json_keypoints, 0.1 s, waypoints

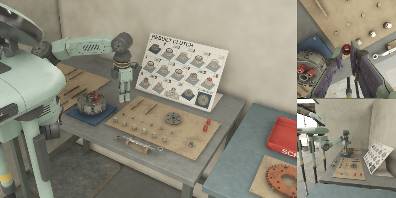R 586 -67 124, 1 0 -100, -44 -90 0, 16. Base. Camera -301 -855 856, 68 50 -53, 61 -79 3
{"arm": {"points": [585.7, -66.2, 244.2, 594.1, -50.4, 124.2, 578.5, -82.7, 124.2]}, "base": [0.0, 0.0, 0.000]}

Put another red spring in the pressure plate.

{"arm": {"points": [546.4, 29.8, 254.4, 554.8, 43.3, 134.4, 538.1, 17.3, 134.3]}, "base": [0.1, 0.2, 0.001]}
